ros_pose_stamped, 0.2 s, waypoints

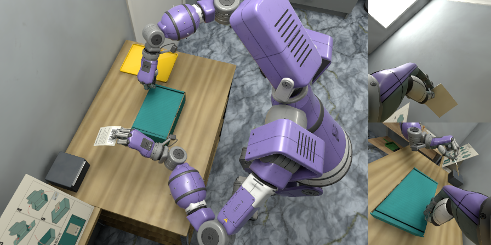R 573 -71 988, 1 -16 -99, 13 98 -16, 0, tips 15 41 124, 23 50 125, 6 50 125, -10 41 60. L 597 215 1059, 95 2 -30, -30 -1 -95, 0, tips 15 -41 124, 23 -52 125, 6 -51 125, -10 -43 55. Base. Camera 225 572 1994, 15 -45 -88, -96 -29 -2
right_pose: {position: {x: 0.5727, y: -0.0715, z: 0.9875}, orientation: {x: 0.064, y: 0.995, z: -0.081, w: 0.011}}
right_gripper: {position: 0.0000}
right_thumb: {thumb_x: 0.0150, thumb_y: 0.0415, thumb_z: 0.1237}
right_index: {index_x: 0.0233, index_y: 0.0504, index_z: 0.1252}
right_middle: {middle_x: 0.0060, middle_y: 0.0499, middle_z: 0.1249}
right_ring: {ring_x: -0.0104, ring_y: 0.0414, ring_z: 0.0599}
left_pose: {position: {x: 0.5967, y: 0.2155, z: 1.0588}, orientation: {x: -0.579, y: 0.561, z: -0.415, w: 0.423}}
left_gripper: {position: 0.0000}
left_thumb: {thumb_x: 0.0153, thumb_y: -0.0413, thumb_z: 0.1236}
left_index: {index_x: 0.0235, index_y: -0.0525, index_z: 0.1247}
left_middle: {middle_x: 0.0057, middle_y: -0.0514, middle_z: 0.1252}
left_ring: {ring_x: -0.0100, ring_y: -0.0433, ring_z: 0.0553}
base: {forward: 0.0000, left: 0.0000, turn_left: 0.000}

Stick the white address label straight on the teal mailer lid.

right_pose: {position: {x: 0.5932, y: -0.0732, z: 0.9845}, orientation: {x: 0.033, y: 0.994, z: -0.103, w: -0.004}}
right_thumb: {thumb_x: 0.0152, thumb_y: 0.0433, thumb_z: 0.1222}
right_index: {index_x: 0.0227, index_y: 0.0484, index_z: 0.1244}
right_middle: {middle_x: 0.0059, middle_y: 0.0479, middle_z: 0.1242}
right_ring: {ring_x: -0.0104, ring_y: 0.0413, ring_z: 0.0592}
left_pose: {position: {x: 0.5775, y: 0.1700, z: 1.0566}, orientation: {x: -0.579, y: 0.567, z: -0.410, w: 0.419}}
left_thumb: {thumb_x: 0.0163, thumb_y: -0.0545, thumb_z: 0.1181}
left_index: {index_x: 0.0218, index_y: -0.0467, index_z: 0.1224}
left_middle: {middle_x: 0.0053, middle_y: -0.0438, middle_z: 0.1208}
left_ring: {ring_x: -0.0100, ring_y: -0.0429, ring_z: 0.0557}
base: {forward: 0.0001, left: 0.0000, turn_left: 0.000}
